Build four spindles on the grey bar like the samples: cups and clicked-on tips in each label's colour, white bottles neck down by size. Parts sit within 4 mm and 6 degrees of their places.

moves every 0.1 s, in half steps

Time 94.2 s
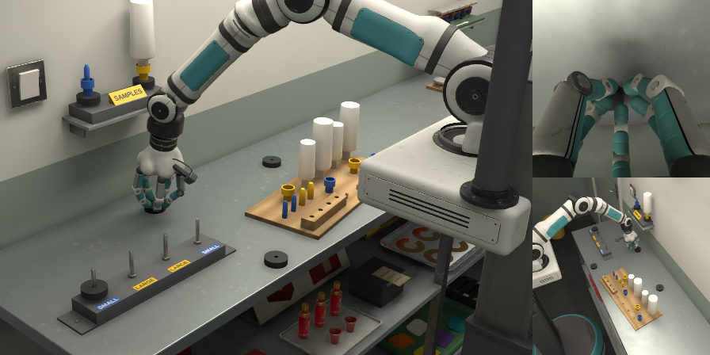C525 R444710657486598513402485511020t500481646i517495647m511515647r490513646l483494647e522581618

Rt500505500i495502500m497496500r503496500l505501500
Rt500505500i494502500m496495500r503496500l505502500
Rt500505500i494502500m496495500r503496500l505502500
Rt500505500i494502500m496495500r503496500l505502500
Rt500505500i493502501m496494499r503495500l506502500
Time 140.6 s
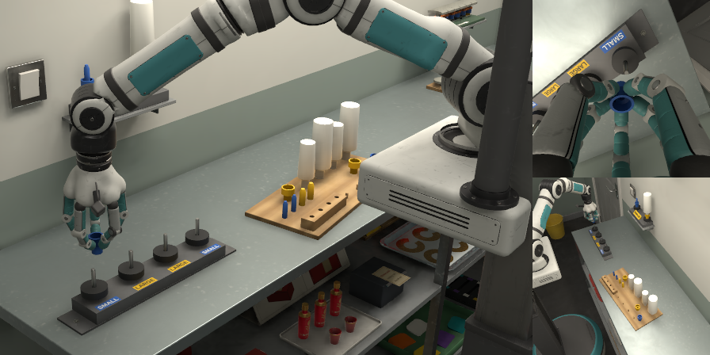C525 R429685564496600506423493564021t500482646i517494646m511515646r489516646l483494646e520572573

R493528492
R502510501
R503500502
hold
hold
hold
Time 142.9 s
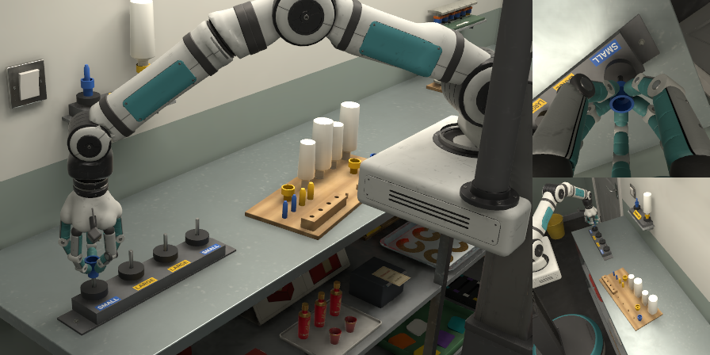C525 R428695563495600505423493564021t500483646i518495646m511516646r489516646l483494646e517578572

R504508501
R504508501
R504510501
R503510500
R503508500
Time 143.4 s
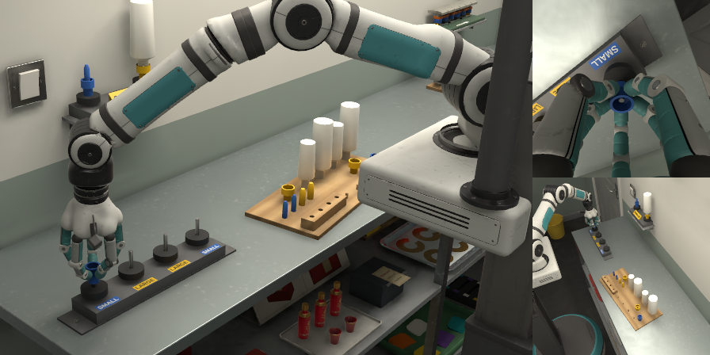C525 R428698563495600505423493564021t500483646i518495646m511516646r489516646l483494646e516580572

R503508500
R504508501
R504506501t500512494i486507492m491485491r509485491l516508491
R502506501t500501499i498501499m499498499r501498499l502501499
R502504501t500499500i501500500m500501500r499500500l499500500
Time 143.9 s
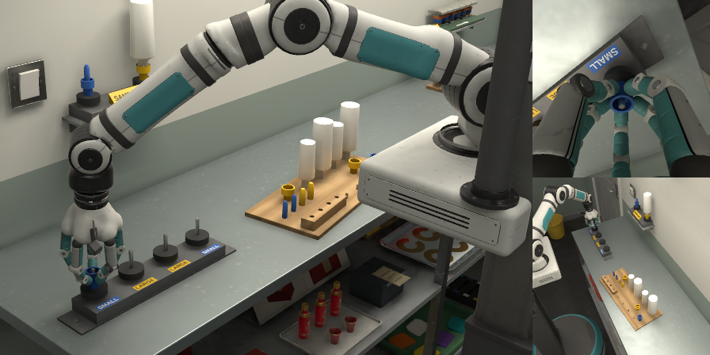C525 R427700563495600505423493564024t500481647i518494646m512517647r488517647l481494647e516582572

hold
Rt500500499m500500499r500500499l500500499
Rt500499499i501500499m501500499r500500499l500500499
Rt500496500i504499500m503503500r498503500l496499500
Rt500492500i507498500m504505500r496505500l493498500
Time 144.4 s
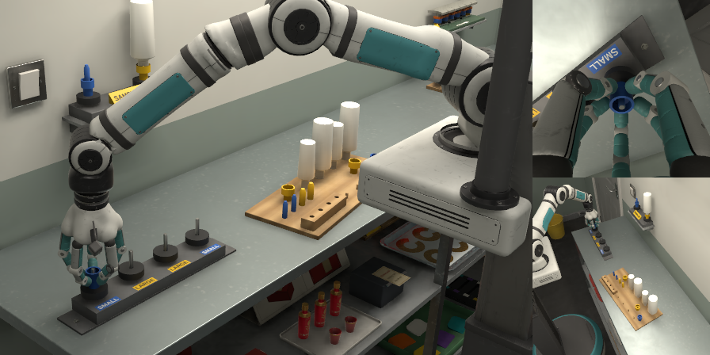C525 R428701563495600505423493564030t500478646i521493646m513519646r486519646l479493646e515582572

Ri507498501r496505500
Rt500497500i503499501m502502500r498502500l497499500
hold
R503486500
R503462500r501500500
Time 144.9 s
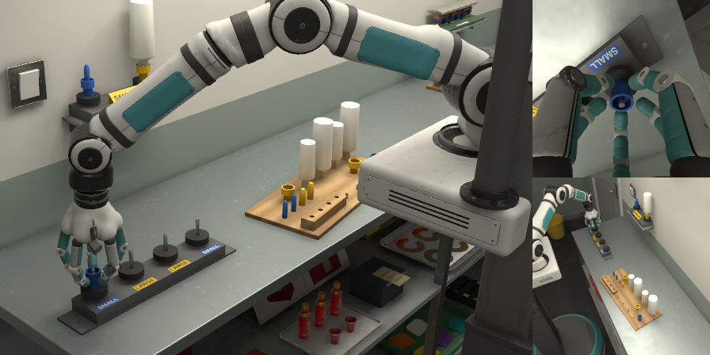C525 R428699563495600505423493564038t500474646i526492647m516522646r484522646l475492646e516581572

R508444506
R518438519
R532446537t500496500i503499500m502503500r498503500l497499500
R549460557500498500500t500495500i505498500m503504500r497504500l495499500
R558478569500490500500i504498500
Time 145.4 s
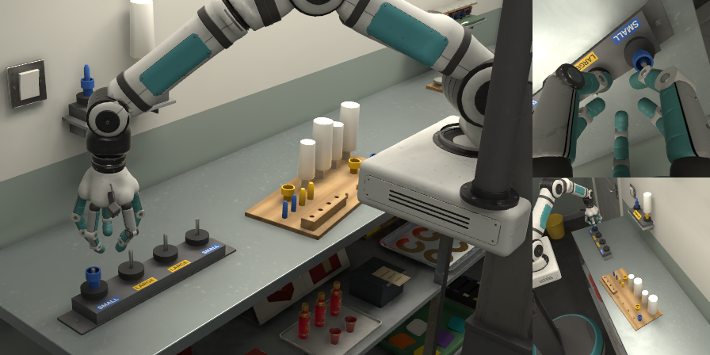C525 R436686573495600505422493562044t500470646i528491647m518524646r483524646l472491646e522567576

R555490567500480497500m501502500
R553498565499474494500
R559502572499476494500
R565502579498480496500
R570502583500482497500
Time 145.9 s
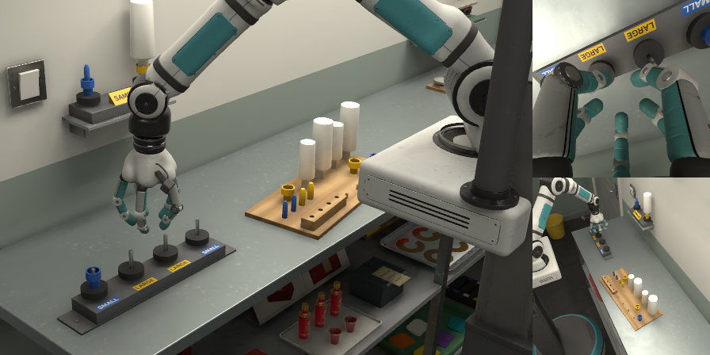C525 R452686594497600503410496544047t500469646i530490647m518525646r482526646l470491646e529556586

R570502583501482496500
R567502581501482496500
R566502582500482497500
R567502583500482497500
R568504582500482497500
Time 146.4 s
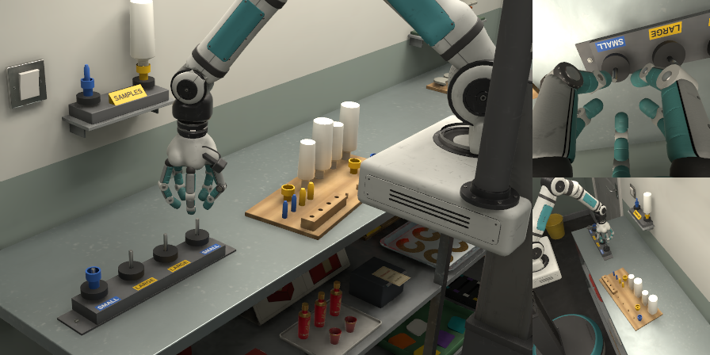C525 R470688617499600502404499528047t500469646i530490647m518525646r482526646l470491647e536550598

R567504581500482497500
R567502581499482494500
R567502581501482496500
R568502582500482497500
R568504582500482497500
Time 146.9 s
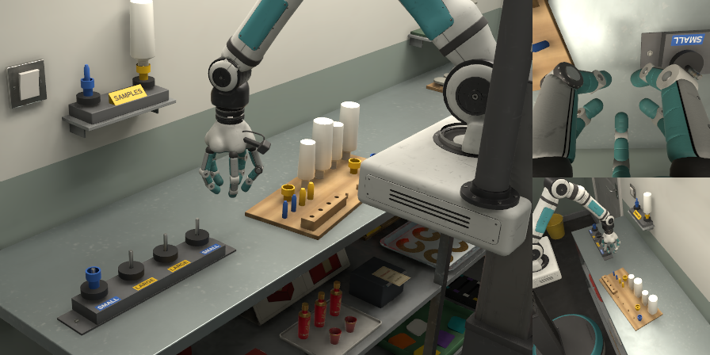C525 R488689639502600501401502510047t500469646i530490647m518525646r482526646l470491647e544547609

R568504582500482497500
R566502582501482496500
R565502579501482496500
R562504574500480497500
R557504568500478497500
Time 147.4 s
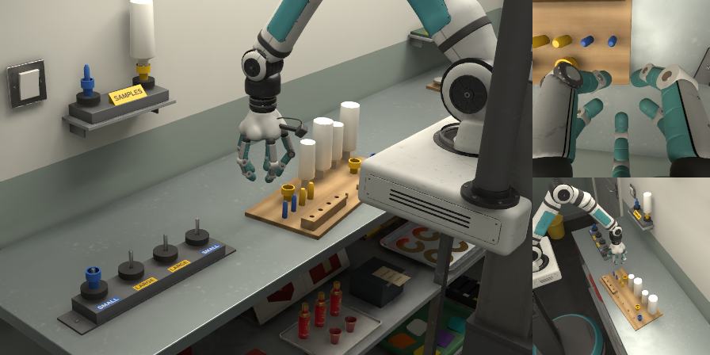C525 R506691661504600501400505492047t500469646i530490647m518525646r482526646l470491647e551547621

R550504560501476496500
R548512556501480496500
R553526563
R548538559
R534548538
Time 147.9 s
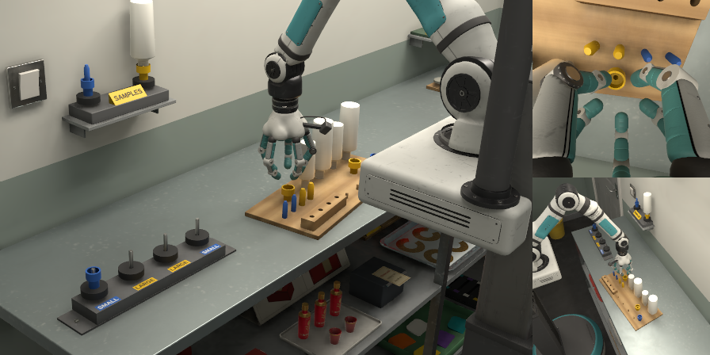C525 R519698677507600501402507481047t500469646i530490647m518525646r482526646l470491647e554551631

R517542518
R506524505
hold
R501500498
hold
hold
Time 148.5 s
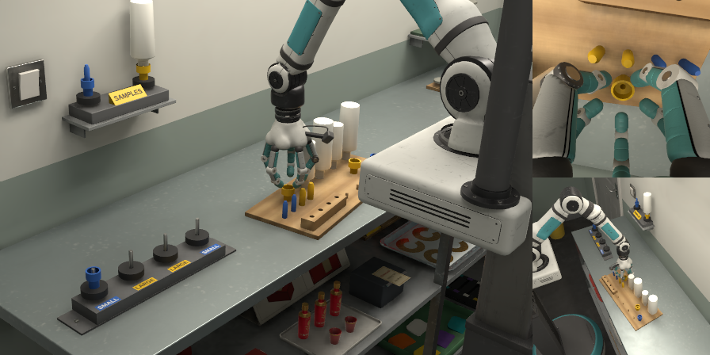C525 R520703678507600502402507481047t500469646i530490647m518525646r482526646l470491647e553555635

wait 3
R501498498
hold
R501500498
hold
hold
R503516500
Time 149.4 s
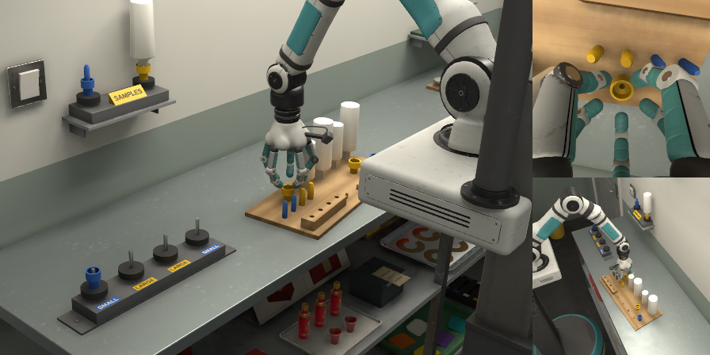C525 R519703678507600502402507481047t500469646i530490647m518525646r482526646l470491647e553555635

R504534498t500501500i498501500m499499500r501499500l502500500
R503532500t500504500i495502500m497496500r502496500l505501500
R503520500
R503508500500500500500t500504500i495502500m497496500r503496500l505501500
Rt500504500i495502500m497496500r503496500l505502500
